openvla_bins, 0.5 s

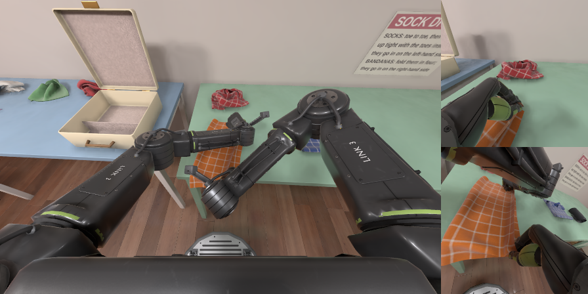R 20 139 537, -14 53 83, 57 -64 51, 0, tips 14 44 125, 21 51 126, 4 51 126, -12 46 122, -28 49 110. L 105 -114 730, 34 9 94, 57 77 -28, 0, tips 19 -43 125, 22 -54 127, 7 -44 123, -13 -47 121, -28 -49 110. Base. Head 0 52. Camera 720, 0 -61 -79

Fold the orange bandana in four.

129 129 129 129 127 128 0 128 128 128 128 128 128 128 128 128 128 128 128 128 128 128 129 129 128 130 127 126 0 128 128 128 128 128 128 128 128 128 128 128 128 128 128 128 128 128 128 128 128
